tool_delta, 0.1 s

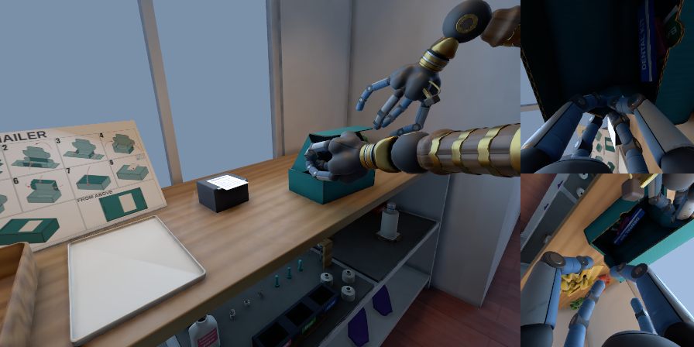R 367 93 737, -33 80 49, -52 -59 61, 115, tips 0 -48 179, 20 0 179, 0 87 178, -20 0 178. L 145 181 681, -52 23 82, 69 68 25, 2, tips 0 11 178, 11 0 178, -1 -11 178, -12 -1 178. Base. Camera 305, -2 30 95, 100 6 0

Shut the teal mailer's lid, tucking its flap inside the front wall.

R524517489519501503501t500501500i500500500m500500500r501500500 L500500500500500500498t499483489i474493482m505526482r527507480 B500500500
